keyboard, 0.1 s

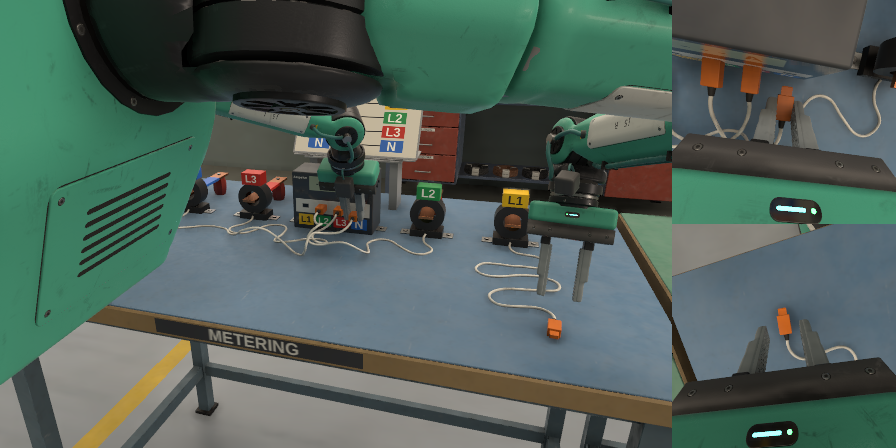R 315 353 633, -15 93 -34, -92 -1 38, 36. L 33 356 964, 11 93 35, 96 0 -29, 17. Base. Camera 419, 0 37 93, 100 1 0

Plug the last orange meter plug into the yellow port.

L> f1 w3 x17
